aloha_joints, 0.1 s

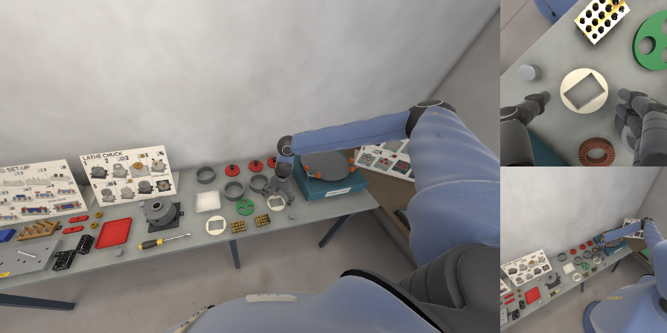R joints 84 49 -112 116 -67 -16 106, 607 -276 52, 0 0 -100, 67 75 0, 116, tips 0 -70 177, 15 69 178, -15 68 178. Torso joints 835. Base. Head -12 46. Camera 135 -24 848, 68 -14 -72, -21 -98 0
[1.459, 0.862, -1.954, 2.018, -1.173, -0.271, 1.847, 0.76, 0.000, -0.070, 0.177, 0.015, 0.069, 0.178, -0.015, 0.068, 0.178, 0.835, 0.000, 0.000, 0.000, -0.211, 0.803]

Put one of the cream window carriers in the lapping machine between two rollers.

[1.430, 0.856, -1.957, 1.994, -1.150, -0.290, 1.825, 0.77, 0.000, -0.070, 0.177, 0.015, 0.069, 0.179, -0.015, 0.069, 0.178, 0.835, 0.000, 0.000, 0.000, -0.208, 0.804]
